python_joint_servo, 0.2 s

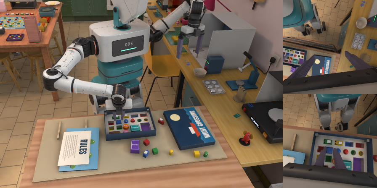R joints 88 47 -96 104 -73 87 -102, 370 -178 64, -33 14 -94, 38 92 0, 28. L joints -12 129 41 112 135 -95 42, 337 284 335, 0 0 -100, 0 100 0, 128. Torso joints 351. Base. Camera 1193 -567 931, -67 43 -61, 51 86 5
right.servo_j([1.533, 0.813, -1.678, 1.811, -1.273, 1.515, -1.781])
right.gripper.move(0.028)
left.servo_j([-0.207, 2.252, 0.711, 1.950, 2.349, -1.659, 0.737])
left.gripper.move(0.128)
torso.move(0.351)
base.move(0.000, 0.000, 0.000)

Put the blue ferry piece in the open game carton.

right.servo_j([1.608, 0.845, -1.651, 1.822, -1.235, 1.515, -1.594])
left.servo_j([-0.206, 2.254, 0.712, 1.947, 2.351, -1.661, 0.736])
torso.move(0.350)
